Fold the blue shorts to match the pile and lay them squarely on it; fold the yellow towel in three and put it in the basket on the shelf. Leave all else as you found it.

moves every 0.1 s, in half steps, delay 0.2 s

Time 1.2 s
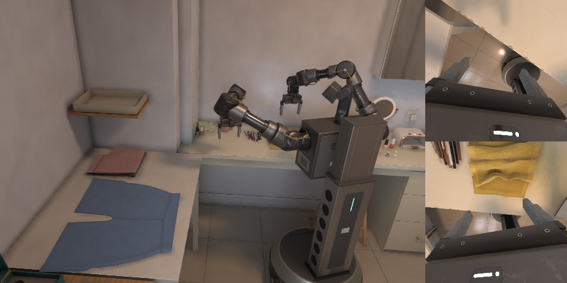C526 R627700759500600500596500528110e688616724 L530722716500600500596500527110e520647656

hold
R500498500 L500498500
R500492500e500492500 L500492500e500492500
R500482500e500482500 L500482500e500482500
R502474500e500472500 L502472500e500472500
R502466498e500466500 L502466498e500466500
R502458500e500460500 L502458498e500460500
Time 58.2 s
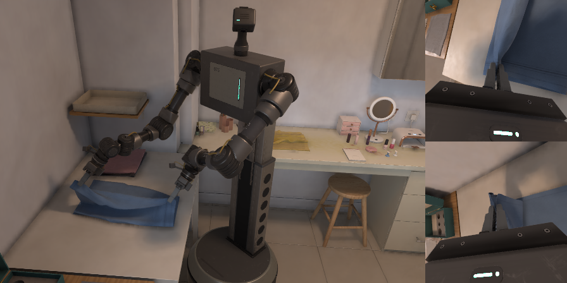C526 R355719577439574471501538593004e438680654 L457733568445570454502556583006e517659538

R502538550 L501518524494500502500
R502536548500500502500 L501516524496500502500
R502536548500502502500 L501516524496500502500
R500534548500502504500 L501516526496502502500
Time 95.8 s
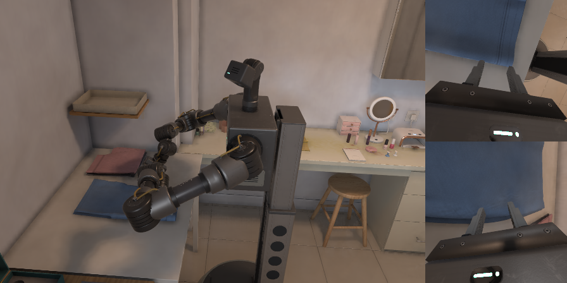C526 R422736608447581475416446501050e471685687 L454740557501594534600499499051e449670473

R539500484497498484500e478478491 L499506514
R539500484499498482500e469462486 L501506512
R539502486501500480500e463454482 L502506510
R539502486503500480500e461456478 L502508510
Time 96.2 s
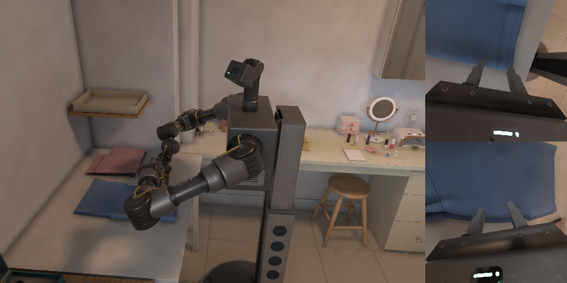C526 R430736605456585470411454501050e468681686 L454741560501594534600499499051e448671476

R539504486503500480500e465460476 L502510510
R537504486503500480500e467458478 L502510510
R535504486501500480500e471458477 L500510508
R533506488501500480500e475462479 L500510508
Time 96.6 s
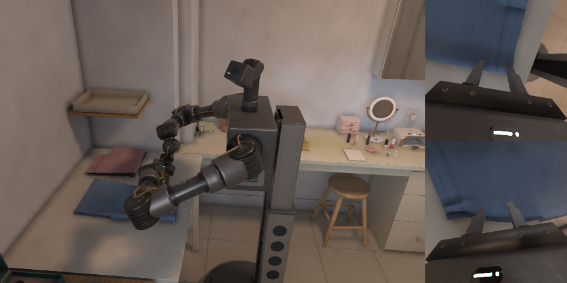C526 R438737602468590472406467500050e461672681 L454742562501594534600499499051e448672478

R533508488501500482500e479470481 L502510508
R531508490501500482500e483476479 L502510508
R529508489501500482500e487484483 L500510504
R526508491501500484500e489486481 L500510504
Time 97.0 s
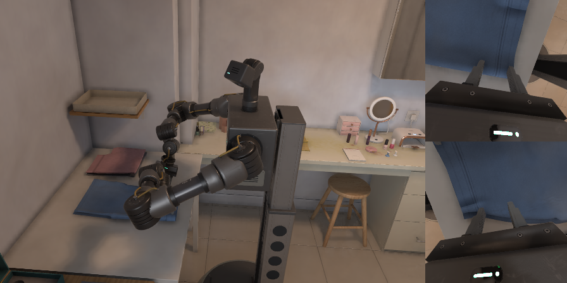C526 R445738599480594473402479500050e457666678 L454745564501594534600499499051e448674480

R524510493503500484500e489488485 L500510504
R520510495501500484500e491486486 L502508504
R518512495501502484500e493490490 L502506504
R516514497501502486500 L500504504
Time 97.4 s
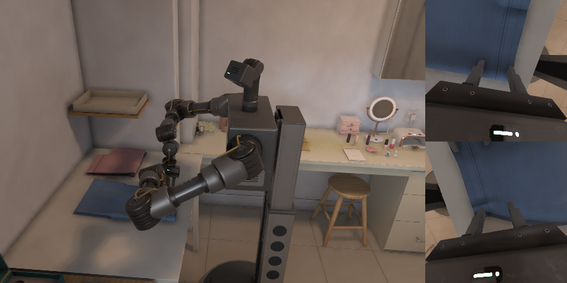C526 R450740597491596474400491500050e454663675 L454747564501594534600499499051e448676480

R514518497500500490500 L500502504
R512532499 L500502502
R510540500 L500502502
R506530502
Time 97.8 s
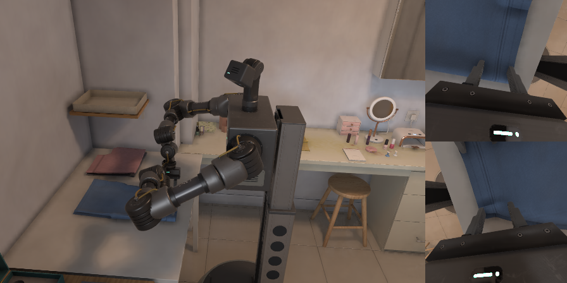C526 R453744597499597474400499501050e454665674 L454748565501594534600499499051e449676481

hold
R500502500500500500500
R500500498
hold
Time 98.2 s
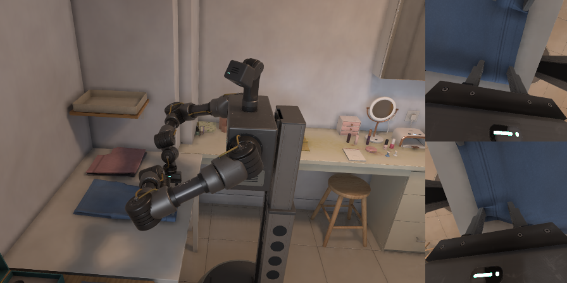C526 R454749597499597474400500501050e455668674 L454748565501594534600499499051e449676481

L500502500
R500500498
R500502496 L500504500
R498504492 L500506500
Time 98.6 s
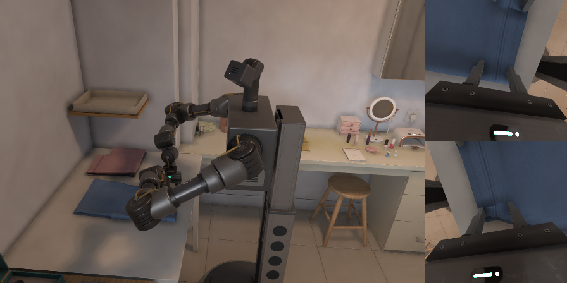C526 R454749597499597474400500501050e455668673 L454748565501594534600499499051e449676481

R498504492 L500506500
R498504494 L500506500
hold
R500502498
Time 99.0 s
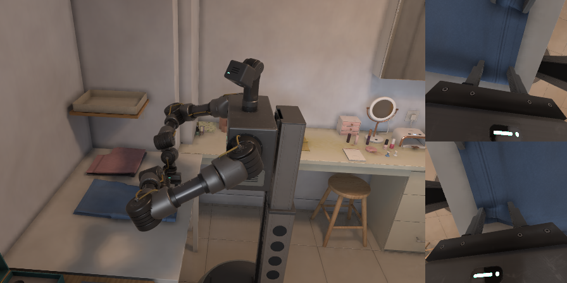C526 R454749595499597474400500501050e455669672 L454749565501594534600499499051e449677481

hold
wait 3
R500502500 L500502502
R500504498 L500504502
R500506498 L500506502
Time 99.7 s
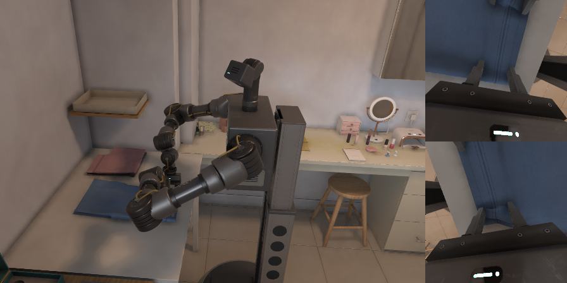C526 R453750595499597474400500501050e455669672 L454749565501594534600499499051e449677481

R500506498 L500506502
R500506498
L500504502
R500504500
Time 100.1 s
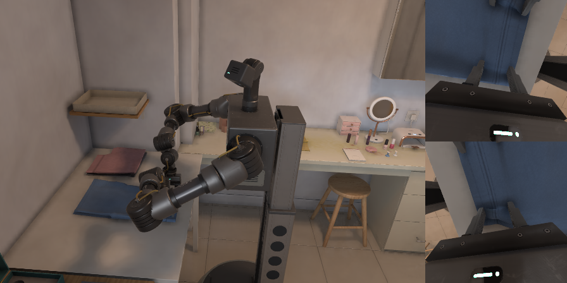C526 R453751595500597474400500501050e455670671 L454750566501594534600499499051e449678482

R500504500 L500504500
hold
L500504500
R500506500
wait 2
R500504500500500500497 L500504502500500500497
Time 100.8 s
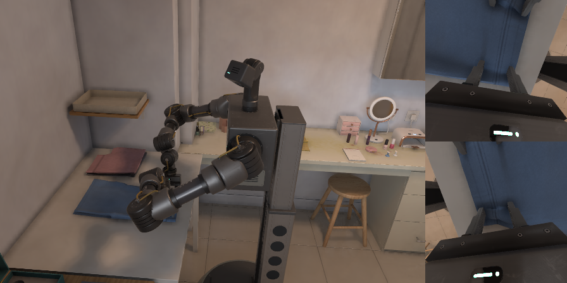C526 R453751595500597474400500501050e455670671 L454751566501594534600499499050e449678482

hold
R500506498
R500506500500500500497 L500504500500500500497
hold
R498504500500502502497 L498504500500500500497
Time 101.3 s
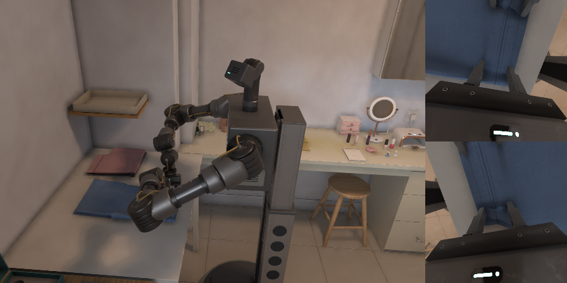C526 R454751594500597474400500500044e455670671 L454751566501594535600499499045e449678482

hold
R498506500500500500497 L500504500500500500497
R498506500500500500500
R498506502500500500497 L500506500498500500497
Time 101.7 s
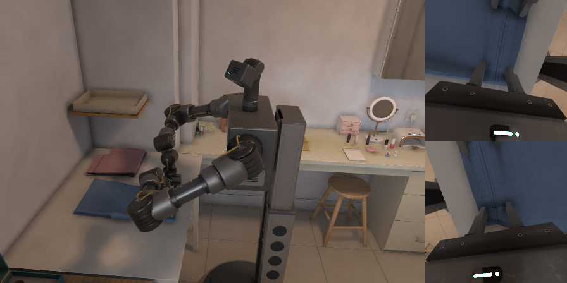C526 R454751594500597474400500501039e455670671 L454751566501594535600499499040e449678482

hold
R498506502500500502497 L498504500500500500497
hold
R498506500502500500497 L498506498500500500497
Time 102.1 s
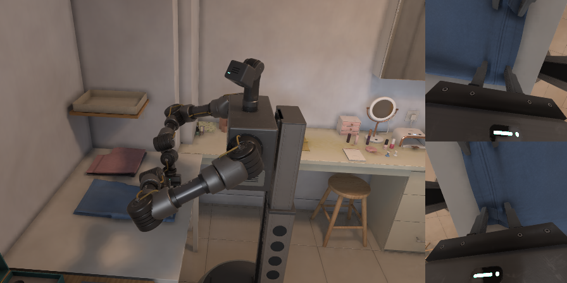C526 R454751594500597474400500501034e455670671 L454751566501594534600499499035e449678482

hold
R498506502500500500497 L498506500500500500497
hold
R498506502500502502497 L500506498500500500497
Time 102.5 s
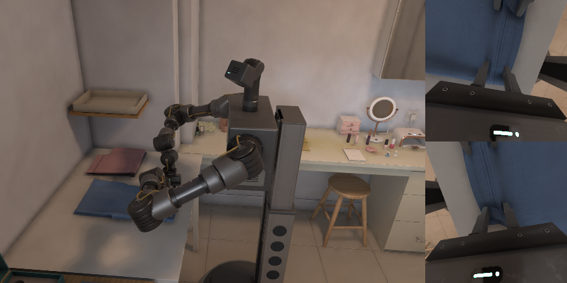C526 R454751594500597474400500500029e455670671 L454751566501594535600499499030e449678482

hold
R498506500500500500497 L498506498498500500497
hold
R498508502500500500497 L498506500498500500497
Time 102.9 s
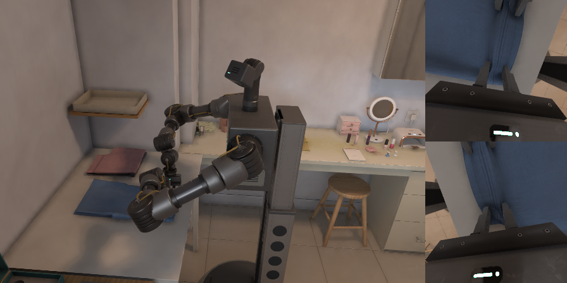C526 R454751594500597474400500501025e455670671 L454751566501594535600499499026e449679482

hold
R498506502502500500497 L498506498500500500497
hold
R498506502502500502497 L498506498500500500497
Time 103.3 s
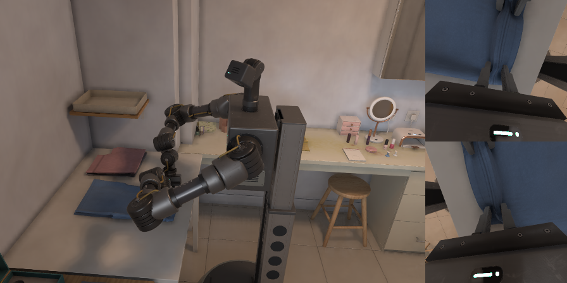C526 R454751594500597474400500501021e455670671 L454751566501594534600499499022e449678482

hold
R498508500500500500497 L500506498500500500497
hold
R498506502500502500497 L498506498498500500497
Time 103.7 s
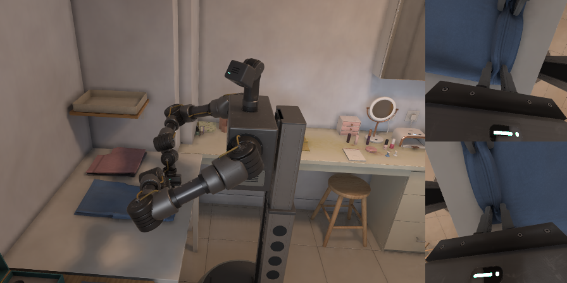C526 R454751594500597474400500500017e455670671 L454751566501594535600499499018e449678482

hold
R498506502500500500497 L498506500
L498506500500500500497
R498508502
